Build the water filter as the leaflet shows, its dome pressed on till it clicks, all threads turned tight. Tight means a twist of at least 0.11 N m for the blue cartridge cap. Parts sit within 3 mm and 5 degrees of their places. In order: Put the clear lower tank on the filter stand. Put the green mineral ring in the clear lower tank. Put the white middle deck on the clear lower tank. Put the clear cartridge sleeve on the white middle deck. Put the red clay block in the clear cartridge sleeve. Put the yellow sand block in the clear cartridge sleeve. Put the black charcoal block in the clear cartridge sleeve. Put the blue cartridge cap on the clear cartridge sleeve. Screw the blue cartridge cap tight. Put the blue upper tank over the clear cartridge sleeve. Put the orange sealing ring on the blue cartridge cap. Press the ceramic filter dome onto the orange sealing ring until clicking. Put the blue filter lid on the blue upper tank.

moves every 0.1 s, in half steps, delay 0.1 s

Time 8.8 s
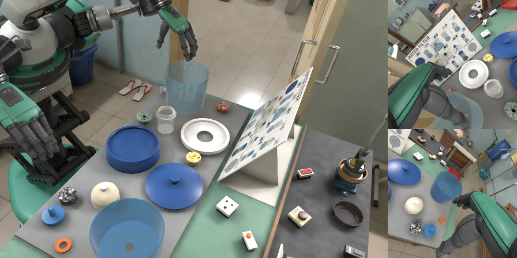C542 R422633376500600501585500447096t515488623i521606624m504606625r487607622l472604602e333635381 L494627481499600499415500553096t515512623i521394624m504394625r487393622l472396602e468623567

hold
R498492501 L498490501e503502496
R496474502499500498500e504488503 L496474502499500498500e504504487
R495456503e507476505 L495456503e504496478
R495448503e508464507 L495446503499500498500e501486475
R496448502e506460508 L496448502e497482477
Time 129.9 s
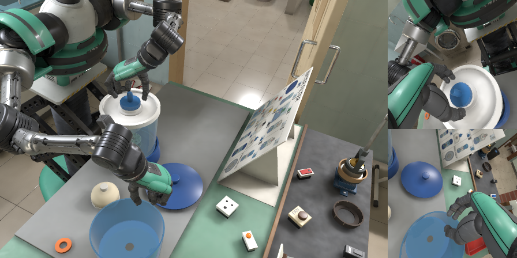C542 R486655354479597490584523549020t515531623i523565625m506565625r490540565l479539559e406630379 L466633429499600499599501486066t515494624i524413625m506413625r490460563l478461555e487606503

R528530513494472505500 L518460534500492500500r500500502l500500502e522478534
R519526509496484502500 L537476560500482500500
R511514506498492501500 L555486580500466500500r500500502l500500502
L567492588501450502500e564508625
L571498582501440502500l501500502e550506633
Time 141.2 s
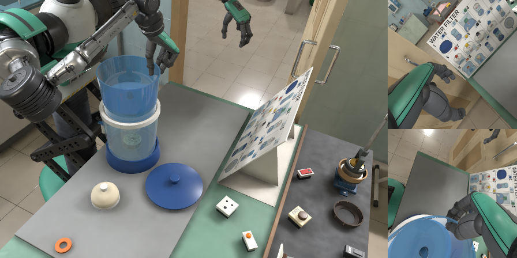C542 R481627443477595479569532565000t515539624i523551624m506550625r490543556l478542551e422609386 L549632522500600500424500565066t515494624i524413625m506413625r490460566l479461560e482610602

R500506500
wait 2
R498502501t501526487i498491496m498485490
Rt500508497i500497499m500495498
Rt500499500i500501500m500501500
Rt500499500i500502500m500502500
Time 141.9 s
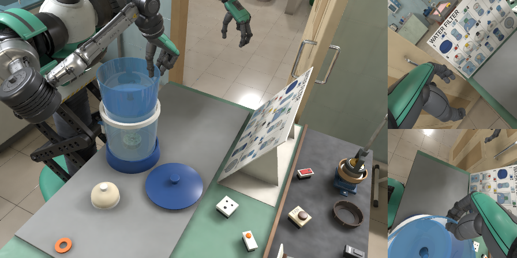C542 R481628443477595479569531565000t515538624i523551624m507550625r490543556l478542551e422609385 L549632522500600500424500565066t515494624i524413625m506413625r490460566l479461560e482610602

Rt500499500i500503500m500503500
Rt500499499i500503500m500503500
Rt500495499i500507500m500509500r500499502l500499501
R500500500t500494500i500507500m500510500r500498504l501498503
Rt500496501i501506501m500508501r500497505l501497504
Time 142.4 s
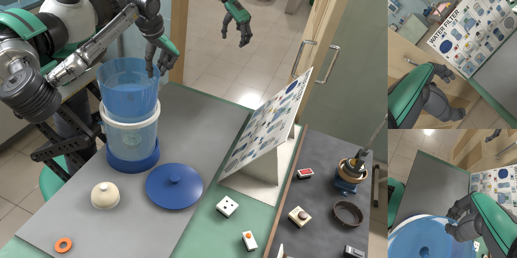C542 R481628443477595478569532565006t515535623i523556624m507555625r490543556l478542551e422609386 L549632522500600500424500565066t515494624i524413625m506413625r490460566l479461560e482610602

Rr500499506l501499505
R500490500
R500456500i500501500r500500504l500500502e503474505
R500422500l500500502
R500416500r500500502
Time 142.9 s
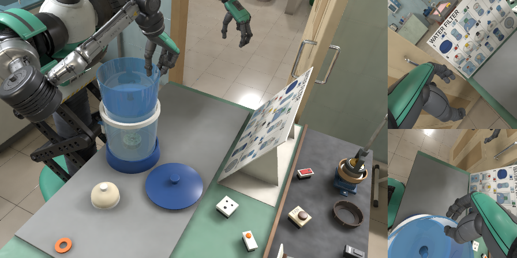C542 R481624443477595479569532565017t515530624i524562625m507563625r490541564l479539557e422607386 L549632522500600500424500565066t515494624i524413625m506413625r490460566l479461560e482610602

R498430501l500500502
R498460501r500500501
hold
hold
hold
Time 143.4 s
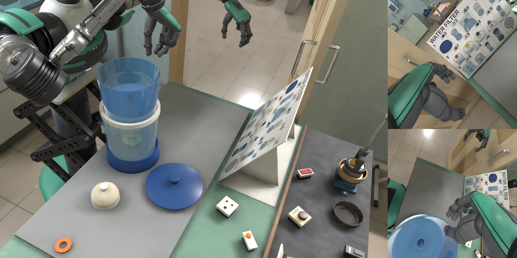C542 R481610443477595478569532565017t515531624i524563625m507563625r490540566l478539560e425600390 L549632522500600500424500565066t515494624i524413625m506413625r490460566l479461560e482610602

hold
Rt500495501i500508502m499496497
Rt500481502i498522503m498484484
Rt500467501i496533501m499482467
Rt500465498i493533497m501486460
Rt500475496i494521495m501495470
Ri495509497
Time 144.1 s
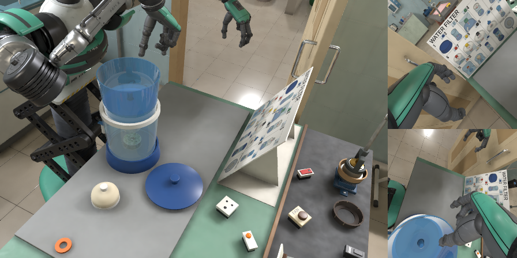C542 R481610443477595478569532565055t515500626i520597627m506543592r490540566l478539560e425600390 L549632522500600500424500565066t515494624i524413625m506413625r490460566l479461560e482610602

Rm500500495
Ri499503499m500501496
hold
R505498487t500510501i500494501
R514494463t500516502i500488502
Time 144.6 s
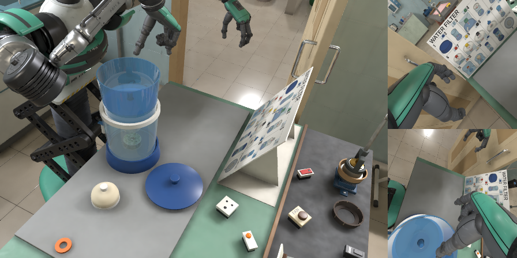C542 R481610443477595478569532565071t515488623i515605624m506543575r490540566l478539560e425600390 L549632522500600500424500565066t515494624i524413625m506413625r490460566l479461560e482610602

R524494432t500515499i500488501
R532500402t500511493i500488494
R530512383501500497500t501510486i500489489
R521522378501496497500t501509487i500490486e470518478
R502536380503492497500t500508499i500492498m500500499r500500499l501500499e459524473
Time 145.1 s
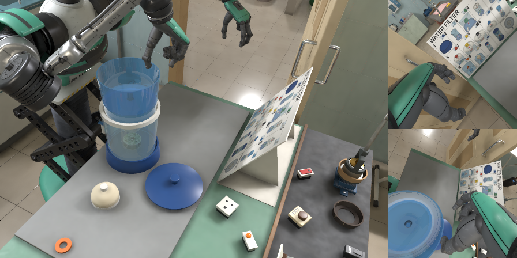C542 R488611423477595479569531565040t515509618i515585620m506543575r490540566l478539560e422603387 L549632522500600500424500565066t515494624i524413625m506413625r490460566l479461560e482610602

R481550388505488496500t500501498i500500498m501500500r500499500l501500500e446534468
R459560398506486493500t500503495i500499501r500499500e429540465
R442566408507484492500t501511491i501491500m500500498r500500498l500500498e412542466
R433568416507482492500t502520492i503480498m500500497r500500497
R428570421508482494500t502519495i504478493m500500497r500500497l501500497
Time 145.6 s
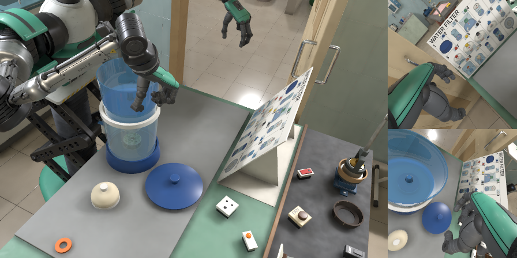C542 R481625394484597483563523574026t516519608i515577615m507543574r490540565l479539559e405612378 L549632522500600499424500565066t515494624i524413625m506413625r490460566l479461560e482610602

R424572425508482494500t499489502i499509494m500500502r500500502l500500502
R423572428510482493500r500500502l500500502
R423572428511482495500
R424574427509482496500r500500501l500500501
R425576429509482496500i500502500
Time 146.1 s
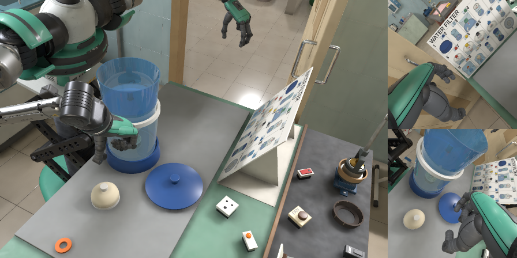C542 R461644374493599491550512586029t515517608i516578609m506543574r490540565l479539559e380620376 L549632522500600499424500565066t515494624i524413625m506413625r490460566l479461560e482610602

R428578430510482498500
R431582432510482498500
R436588433507486497500
R442594436505490497500
R449600446504492498500
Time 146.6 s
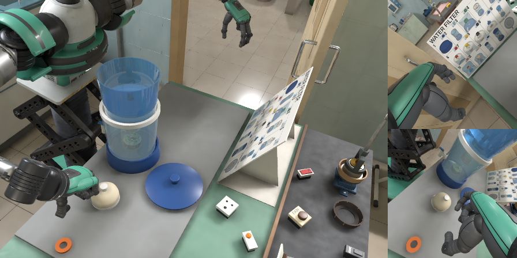C542 R442666356498600500537501593031t515515608i516579609m506543574r490540566l479539560e370622377 L549632522500600499424500565066t515494624i524413625m506413625r490460566l479461560e482610602

R464594459
R480578476e511510499
R491552491
hold
R500504500
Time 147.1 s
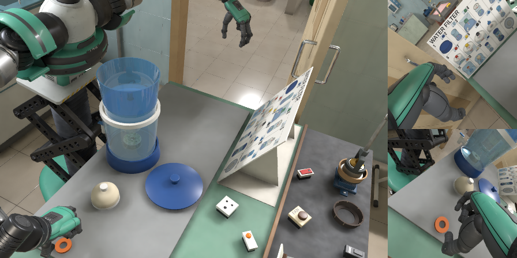C542 R433688346499600502533499594031t515515608i516579609m506543574r490540566l479539560e372625377 L549632522500600500424500565066t515494624i524413625m506413625r490460566l479461560e482610602

R500498500
hold
R500512500
R500534500
R500548500501498502500
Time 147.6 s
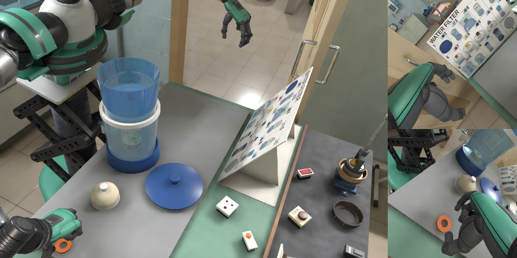C542 R433691346499600501534499594031t515515608i516579609m506543574r490540566l479539560e372625377 L549632522500600500424500565066t515494624i524413625m506413625r490460566l479461560e482610602

R502550499
R500536500
R498516501
Rt500502499i500497499
R500508500498500501500t501508499i501491499
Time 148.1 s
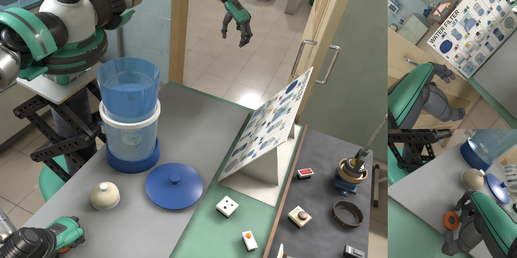C542 R433699346498600502533499594031t515515607i516579608m506543574r490540566l479539560e375629377 L549632522500600499424500565066t515494624i524413625m506413625r490460566l479461560e482610602

Rt501505500i500499500
Rt501504499i500497499m500500498r500501499l500500499
Rt501504499i501496499m500500497r500500497l501500497
R498504501m500500497
Rm500500497r500500497l501501497
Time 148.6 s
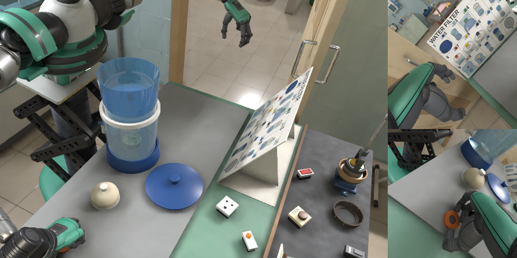C542 R433699346498600501533500594022t516521606i517573606m506543572r490540564l479539558e375629377 L549632522500600500424500565066t515494624i524413625m506413625r490460566l479461560e482610602

Rt501503500i500497500m500500497r500500497l501500497
Rm500500497r500500497l500500498
R500496500t501504500i500496500m500500497r500500497l500500498
R501468502m500500497r500500497l500500498
R504434505m500500497l500501498
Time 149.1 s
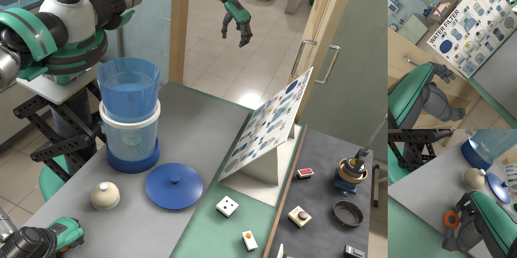C542 R433699346498600501533500594021t517522606i517572607m506544567r491540560l479540554e375629377 L549632522500600500424500565066t515494624i524413625m506413625r490460566l479461560e482610602

R514402516t500502499i500498500m500501498r499501499
R524384529m500501500r499502500l500501500
R532380540500504500500m500500502r499502501l500500501
R537384551502506499500
R534388559502508499500t500503500i501497499m500500501
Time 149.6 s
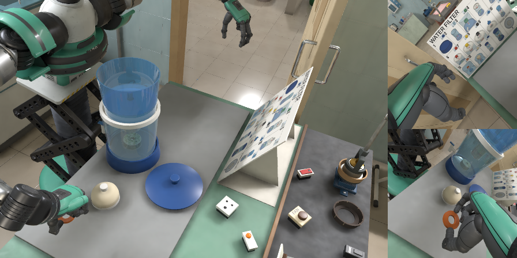C542 R439671353498600500534500594021t517522606i517572608m506544566r490541559l478540553e370622377 L549632522500600500424500565066t515494624i524413625m506413625r490460566l479461560e482610602

R531390563503508501500i501496499m500500499
R527390567501508502500t500504499r500501499l500501499
R524392571500510500500i501495499m500501498r500501498
R519394575502510499500m500501498l500501498
R516398578502510499500t500505499m500501498r500501498e509484496
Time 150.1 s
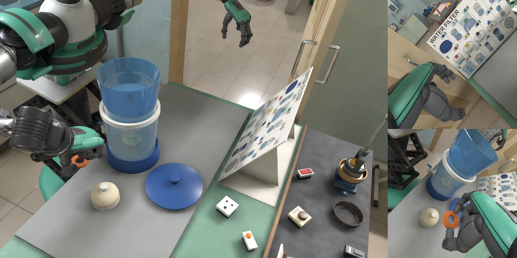C542 R447641371497600500542501591021t517522606i517571608m506545565r490542558l478541553e369619377 L549632522500600500424500565066t515494624i524413625m506413625r490460566l479461560e482610602

R516402583502510499500t500505499i500495498m500500498
R517406589502510499500
R520418596503510501500
R525428603503510501500
R533444610500508500500
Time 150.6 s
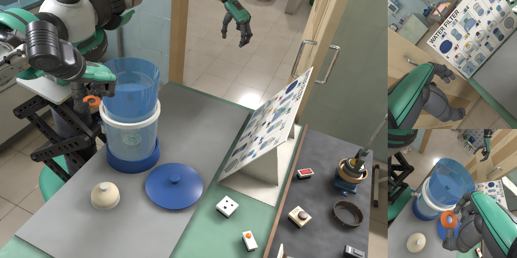C542 R452617395497600500550501587020t516523607i517571607m506545563r490543556l478542551e376615376 L549632522500600500424500565066t515494624i524413625m506413625r490460566l479461560e482610602

R540462616500506500500e558484497
R546486615502504499500e560486501
R549508607e559490504
R540528578e541502503
R525544546
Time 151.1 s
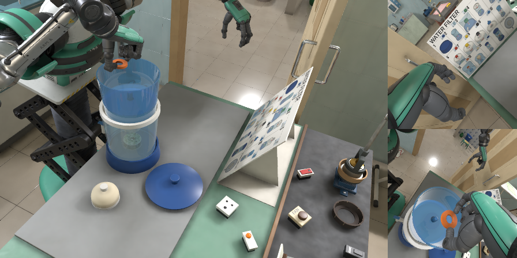C542 R464612425497600499553503585020t516523607i517571607m506545563r490543556l478542551e392611376 L549632522500600500424500565066t515494624i524413625m506413625r490460566l479461560e482610602

R511570519
R502588504
R499584498t500503499i500497499m500500501r500499501l501500501
R499568498m500500502
R500540500m500499503r500499502l501499502
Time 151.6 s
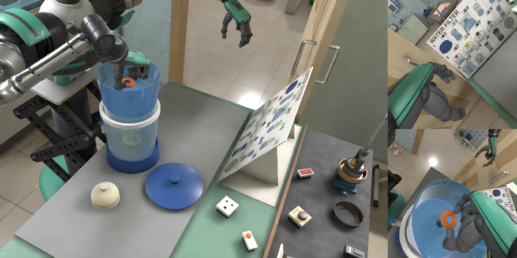C542 R466631429497600500554502584020t516523607i517571607m506545563r490543557l478542552e390617376 L549632522500600500424500565066t515494624i524413625m506413625r490460566l479461560e482610602

Ri500498499m500499503
Rr500499502l500499502
Rm500500502
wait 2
R502500499501500497500
R503502497503500492500
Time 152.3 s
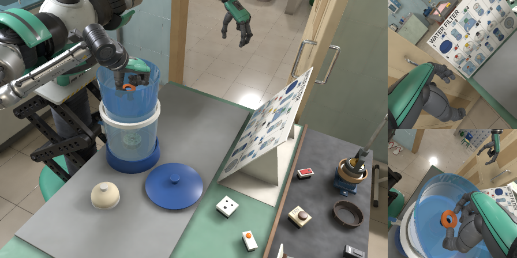C542 R466635429497600500554502584019t516523606i517571607m506544568r490541560l478540554e387619375 L549632522500600500424500565066t515494624i524413625m506413625r490460566l479461560e482610602

R503506497503500492500
R501510497
R500512500
R500512500
R500510500
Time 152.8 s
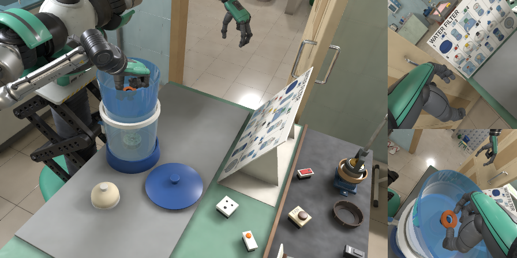C542 R467637428502600501553498584019t516523606i517571607m506544568r490541560l478540554e385619375 L549632522500600500424500565066t515494624i524413625m506413625r490460566l479461560e482610602

R500510500
R500512500
R500512500
R500510500
R498510501
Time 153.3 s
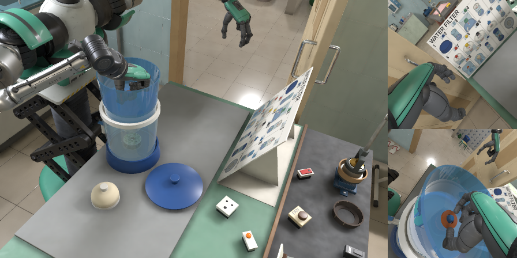C542 R467640428501600501554498584019t516523606i517571607m506544568r490541560l478540554e384620375 L549632522500600500424500565066t515494624i524413625m506413625r490460566l479461560e482610602

R498510501
R500510500
hold
hold
Rt500502500r500500501
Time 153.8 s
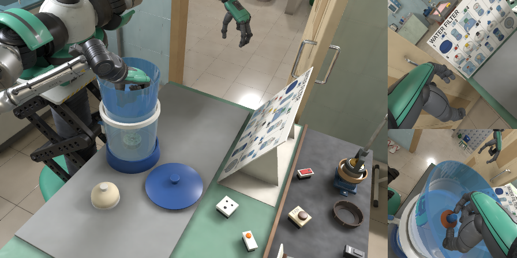C542 R467642428502600501553498584019t516523606i517571607m506544568r490541560l478540554e383621376 L549632522500600500424500565066t515494624i524413625m506413625r490460566l479461560e482610602

Rt500501500i500499500r500500501
Rt500499500i500501500r500500499
Rr500500499
Rt500498500i500502500
Rt499495500i499505500m500500502r500500502l500500501
Rt499495500m500500504r500500503l500500502
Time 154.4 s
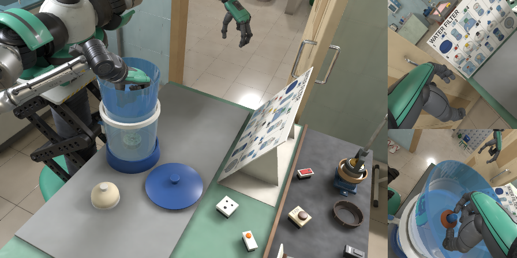C542 R467642428501600501553498584021t516522606i517572607m506544568r490541560l478540554e383621376 L549632522500600500424500565066t515494624i524413625m506413625r490460566l479461560e482610602

Rt500496500m500500505r500501503l500500503
R500496500r500500502
R500470500i500501500m500500502r500500502e506488499
R500434500m500500501l501500501
R498396501m500500501r500500502
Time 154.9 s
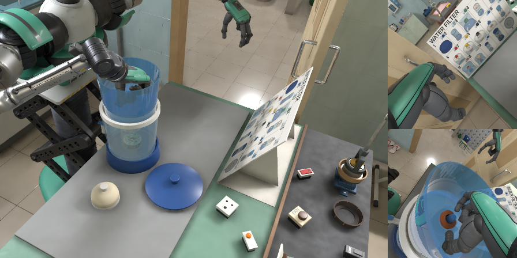C542 R467640428502600502554498584028t516517607i516576607m506544573r490541563l478540557e383620375 L549632522500600500424500565066t515494624i524413625m506413625r490460566l479461560e482610602

R498374501l500500501
R501386502r500499501l500499501
R501418502r500499501e537472505
R500454500e517480503
Rl501500501
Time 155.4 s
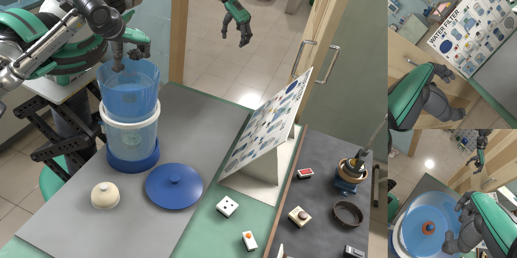C542 R467612428502600501554498584028t516517607i516577607m506544574r490541566l478539559e395612376 L549632522500600500424500565066t515494624i524413625m506413625r490460566l479461560e482610602

hold
hold
R500500500
Rt501499503i500502505m500500503
Rt503493511i501510513m499503518
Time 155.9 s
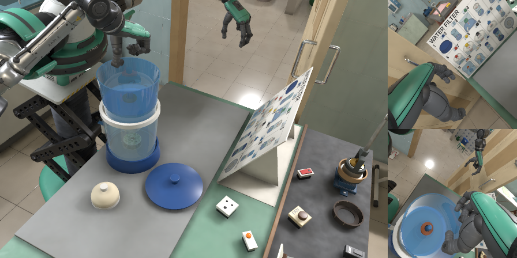C542 R467611428502600501554498584029t516517607i516577607m506544574r490540566l479539560e396611376 L549632522500600500424500565066t515494624i524413625m506413625r490460566l479461560e482610602

Rt501484516i503520516m498519539
Rt497476512i504524510m499551545
Rt500479505i506516503m501554531
Rt499487500i505507500m502542510
Rt499495500m501519500
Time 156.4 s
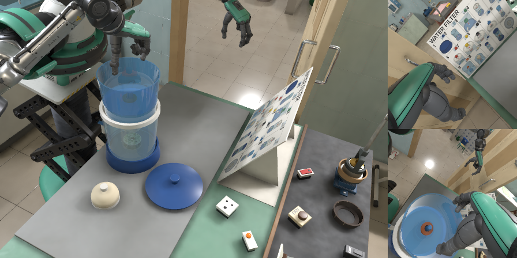C542 R467611428502600501554498584094t517491623i521605624m505594626r490540566l479539560e396611376 L549632522500600500424500565066t515494624i524413625m506413625r490460566l479461560e482610602

Rt498498500
hold
R499496489t500509501i500491501m500495500
R498488463t500512501i500485501m500489500
R494484430t500512501i500485501m500488500
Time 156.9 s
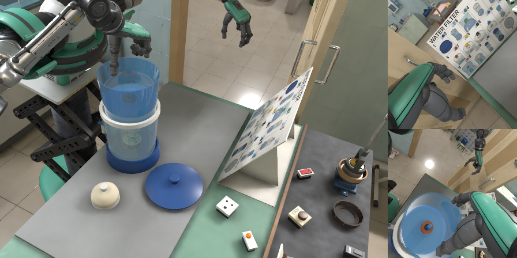C542 R467610426502600501554498584093t515493624i523600625m506603625r490540566l479539560e395611376 L549632522500600500424500565066t515494624i524413625m506413625r490460566l479461560e482610602

R484488397t500512500i500487500m500488500
R469500380500494500500t500513500i500487500m500488500
R455520378498486501500t500513500i500488500m500488500
R450548391496480502500t500512500i500488500m500488500e446512498
R454580414497476503500t500510500i500489500m500488500e445518501
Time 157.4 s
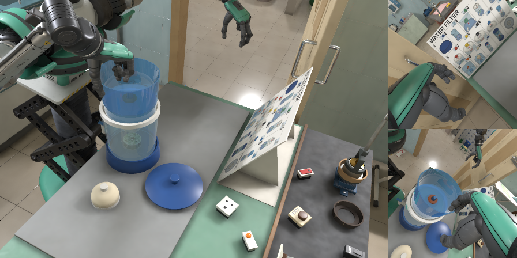C542 R459611398502600502548498588053t515513624i523578625m506583625r490540566l479539560e387614376 L549632522500600500424500565066t515494624i524413625m506413625r490460566l479461560e482610602

R464604435497474503500t500509500i500495500m500488500e446520503
R476620458497472503500t500508500i500496500m500495500
R486630475497474503500t500503500m500495500
R495634485497476503500i501500500m501500500
R499636489499480503500t500503499i500498499m500497499r500500499l500500499
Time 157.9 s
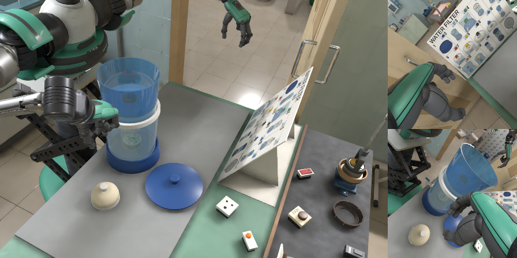C542 R452642385499600501525499597031t515524624i523569625m506570625r490540566l479539560e374619376 L549632522500600500424500565066t515494624i524413625m506413625r490460566l479461560e482610602

R502636495498486501500t500501500i500499500m500499500r499500500l500499500
R501624497t500502500m500499500r499500500l500500499
R501598497500498500500t500505499i500498500m500498500r500500498l500500498
R500566500500498500500t500501500i500501500m500499500r501500500l500501500
R500532500t500499500i500501500l500500501
